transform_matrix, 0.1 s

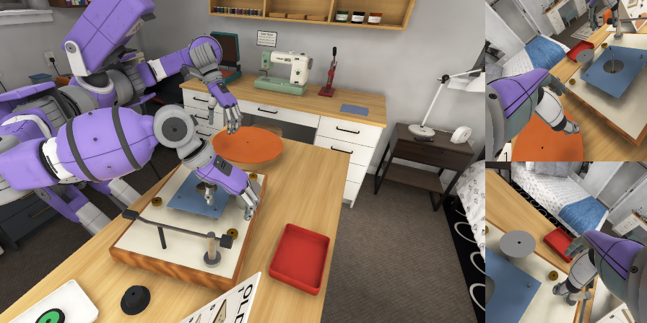R 618 -252 1023, -5 7 -100, 99 9 -5, 72, tips 15 4 124, 21 89 126, 4 93 125, -12 93 122. L 489 68 1049, -7 -6 -100, -92 39 4, 72, tips 15 -5 125, 21 -89 126, 4 -94 126, -13 -94 122. Base. Camera 741 -649 1423, -19 80 -56, 97 25 3
right matrix: -0.085 0.995 -0.055 0.618 0.994 0.088 0.065 -0.252 0.070 -0.049 -0.996 1.023; gripper: 0.072; thumb: 0.015 0.004 0.124; index: 0.021 0.089 0.126; middle: 0.004 0.093 0.125; ring: -0.012 0.093 0.122
left matrix: -0.389 -0.918 -0.073 0.489 -0.917 0.394 -0.060 0.068 0.083 0.044 -0.996 1.049; gripper: 0.072; thumb: 0.015 -0.005 0.125; index: 0.021 -0.089 0.126; middle: 0.004 -0.094 0.126; ring: -0.013 -0.094 0.122
base: 0.000 0.000 0.000

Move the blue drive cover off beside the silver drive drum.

right matrix: 0.122 0.987 -0.104 0.605 0.983 -0.106 0.148 -0.250 0.135 -0.120 -0.984 1.023; gripper: 0.049; thumb: 0.015 0.018 0.124; index: 0.021 0.078 0.126; middle: 0.004 0.081 0.125; ring: -0.012 0.081 0.122
left matrix: -0.154 -0.978 -0.138 0.493 -0.975 0.173 -0.140 0.054 0.160 0.113 -0.981 1.046; gripper: 0.053; thumb: 0.015 -0.017 0.125; index: 0.021 -0.079 0.126; middle: 0.004 -0.083 0.126; ring: -0.013 -0.082 0.122
